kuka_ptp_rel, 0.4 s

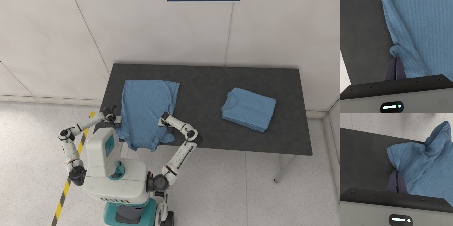R joints 103 34 -123 90 -85 60 -127, 539 -204 815, 14 0 -99, 0 100 0, 4. L joints 82 38 -90 88 -102 79 50, 545 198 817, 14 -1 -99, -1 -100 1, 4. Torso joints 315. Base. Camera -326 -461 2553, 50 14 -86, 11 -99 -9

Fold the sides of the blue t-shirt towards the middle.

R: PTP_REL {A1 0.04, A2 0.10, A3 -0.02, A4 0.14, A5 -0.05, A6 -0.04, A7 0.05}
R: GRIP(5.0)
L: PTP_REL {A1 1.37, A2 0.06, A3 0.69, A4 0.94, A5 0.67, A6 1.63, A7 0.79}
L: GRIP(2.4)
